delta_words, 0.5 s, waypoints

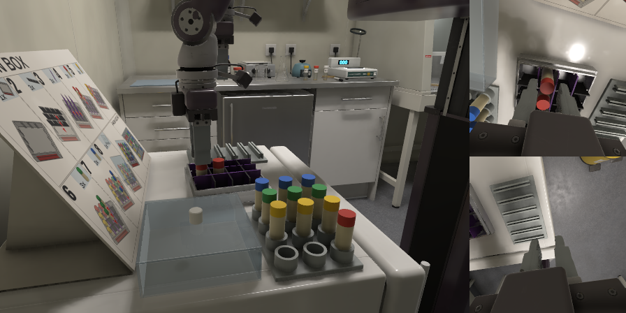R -35 75 822, 0 100 0, -20 0 98, 22. L -63 192 538, 0 100 1, -26 -1 97, 31. Base. Camera 276, 0 34 94, 100 0 0

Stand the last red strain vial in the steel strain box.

R right 0 L right 61 up 20 near 58 cw 28 B500500500
